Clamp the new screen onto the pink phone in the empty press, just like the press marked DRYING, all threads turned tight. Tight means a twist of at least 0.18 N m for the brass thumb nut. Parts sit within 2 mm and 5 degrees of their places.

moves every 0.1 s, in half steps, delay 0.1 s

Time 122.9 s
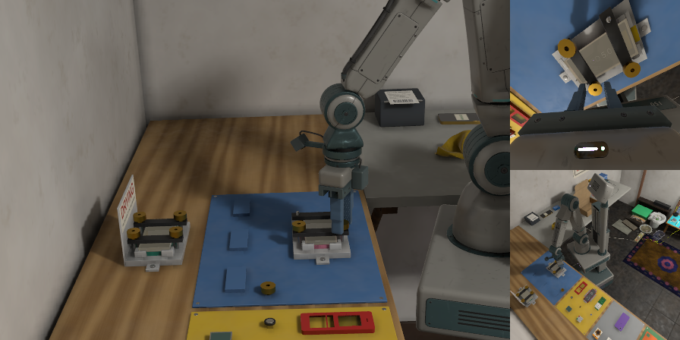C522 R531661561500600499526501597034e589536566

R500498500500380500500
R500500500502380501500
R500500500502380501500
R500500500500380500500
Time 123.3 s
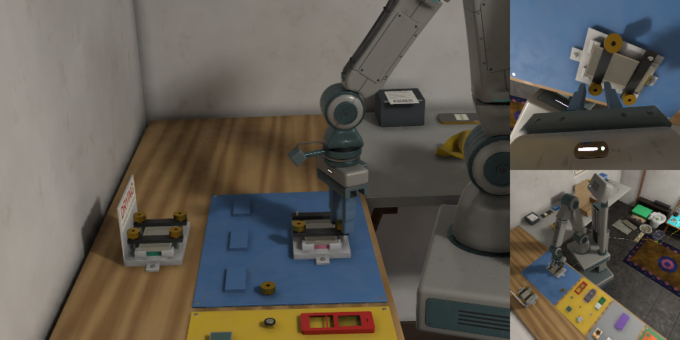C522 R531661561499600500443500582034e589535566

R500500500500380500500
R500500500500380500500
R502500501502380501500
R500500503502380501500
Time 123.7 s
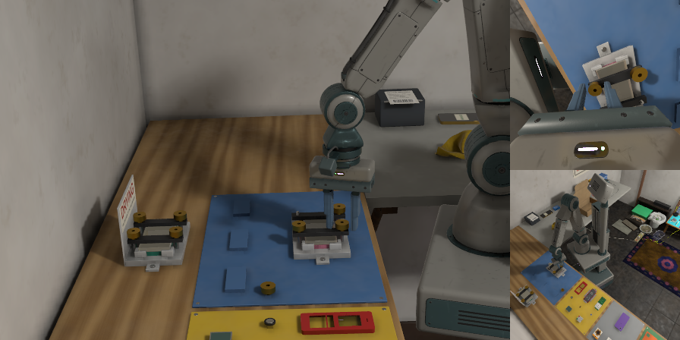C522 R531661561500600499400500509034e589535566

R500500500500378500500
R498500499500378500500
R500500500500380500500
R502500501502380501500
